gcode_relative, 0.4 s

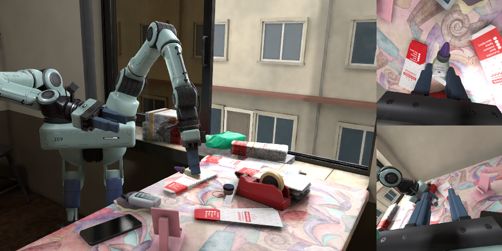R 509 143 258, 41 89 -19, 84 -45 -31, 37. L 501 367 104, 26 11 -96, -96 5 -26, 30. Camera 1455 184 485, -96 16 -24, 16 99 2

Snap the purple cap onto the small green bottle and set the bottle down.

T1 G91 G1 X0.0 Y0.2 Z0.0
T2 G91 G1 X-8.8 Y20.9 Z-31.0 A13.9 B2.6 C-4.3 S24.4
